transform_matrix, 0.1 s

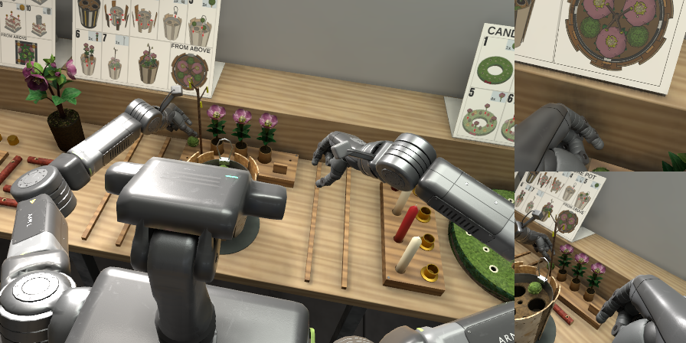R 417 -144 1176, 4 40 -92, 95 28 17, 22, tips 15 21 125, 15 73 126, 7 43 74, -10 40 66, -22 39 60. L 720 222 959, 28 -58 -76, -85 -51 8, 27, tips 15 -18 124, 15 -76 126, 6 -43 74, -10 -40 66, -21 -39 60. Base. Camera -194 -88 1796, 68 8 -73, 17 -98 6
right matrix: -0.321 0.946 0.044 0.417 0.875 0.278 0.397 -0.144 0.363 0.165 -0.917 1.176; gripper: 0.022; thumb: 0.015 0.021 0.125; index: 0.015 0.073 0.126; middle: 0.007 0.043 0.074; ring: -0.010 0.040 0.066; little: -0.022 0.039 0.060
left matrix: 0.439 -0.854 0.281 0.720 -0.628 -0.515 -0.583 0.222 0.642 0.079 -0.762 0.959; gripper: 0.027; thumb: 0.015 -0.018 0.124; index: 0.015 -0.076 0.126; middle: 0.006 -0.043 0.074; ring: -0.010 -0.040 0.066; little: -0.021 -0.039 0.060
base: 0.000 0.000 0.000

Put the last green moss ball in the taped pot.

right matrix: -0.321 0.946 0.044 0.417 0.875 0.279 0.397 -0.144 0.363 0.166 -0.917 1.176; little: -0.021 0.039 0.060
left matrix: 0.439 -0.854 0.281 0.720 -0.628 -0.515 -0.583 0.222 0.642 0.079 -0.762 0.957; thumb: 0.015 -0.017 0.124; middle: 0.006 -0.043 0.075
